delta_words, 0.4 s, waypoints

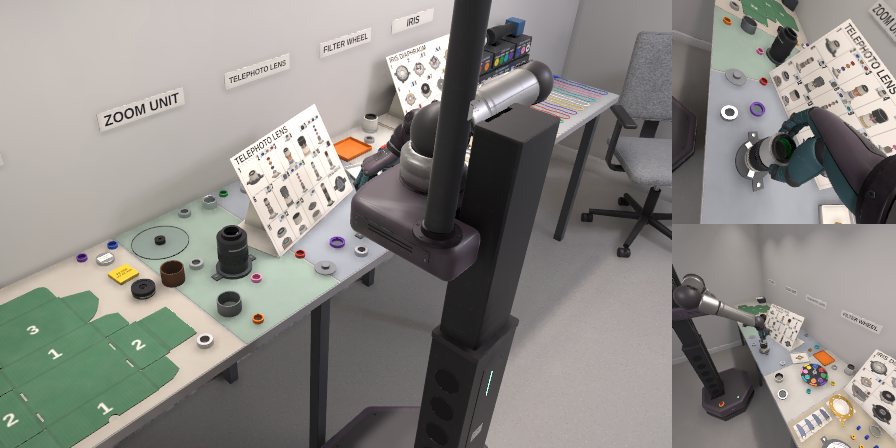R 139 936 1503, 1 100 0, -98 1 -20, 46, tips 15 16 124, 23 77 125, 7 76 125, -10 43 56, -22 42 51. Base. Camera 1056, 2 57 82, 100 -3 0

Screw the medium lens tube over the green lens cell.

R left 1 down 1 near 2 cw 57 tipleft 1 close 15t502518497i499490498m500492498r500500500l500500500 B500500500
